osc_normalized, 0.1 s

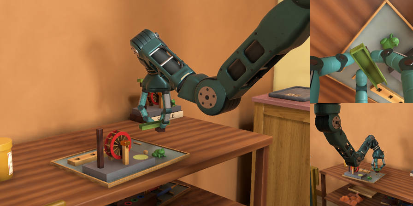R 554 110 93, 0 0 -100, -50 87 0, 26, tips 0 -20 150, 21 12 152, -17 10 150. Camera -563 690 412, 87 -44 -21, -45 -89 0

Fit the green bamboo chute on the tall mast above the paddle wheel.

[0.000, 0.000, 0.056, 0.000, 0.000, 0.000, 0.86, 0.000, 0.000, 0.000, 0.000, 0.000, 0.000, 0.000, 0.000, 0.000]
